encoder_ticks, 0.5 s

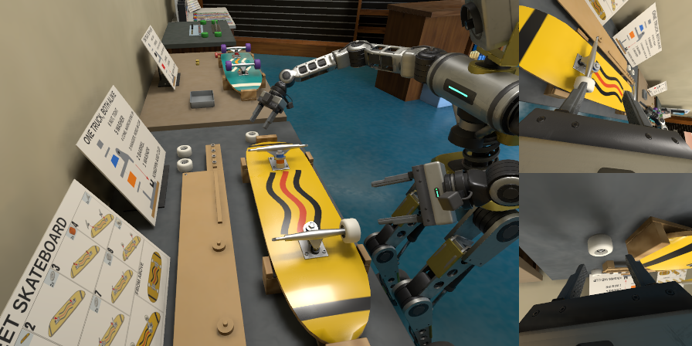R joints 80 70 -99 66 135 -39 119, 564 -465 75, 61 36 -71, -52 85 -2, 70. L joints 104 96 -106 132 -93 29 -125, 431 264 223, 71 -50 -50, 0 -70 71, 64. Torso joints 406. Base. Camera 756 740 645, -13 -82 -56, -99 16 -1
2955,2846,916,2795,3582,1601,3401,70,3235,3144,838,3545,995,2381,625,64,406,0,0,2048

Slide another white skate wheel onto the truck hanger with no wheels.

2947,2837,921,2777,3597,1599,3402,70,3234,3144,838,3545,995,2380,624,64,406,0,0,2048
